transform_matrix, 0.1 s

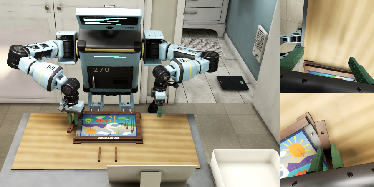R 462 -178 70, 0 0 -100, -26 -97 0, 19. L 386 258 103, -1 -1 -100, 100 -1 -1, 110. Base. Camera 1920 44 1173, -84 6 -54, 5 100 4
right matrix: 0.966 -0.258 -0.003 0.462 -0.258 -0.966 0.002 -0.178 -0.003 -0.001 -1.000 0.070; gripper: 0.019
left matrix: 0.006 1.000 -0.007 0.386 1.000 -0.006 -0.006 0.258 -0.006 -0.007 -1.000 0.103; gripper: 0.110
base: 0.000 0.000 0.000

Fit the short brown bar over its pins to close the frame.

right matrix: 0.998 -0.069 0.006 0.465 -0.069 -0.998 0.002 -0.160 0.006 -0.002 -1.000 0.066; gripper: 0.013
left matrix: 0.005 1.000 -0.006 0.387 1.000 -0.005 -0.003 0.260 -0.003 -0.006 -1.000 0.102
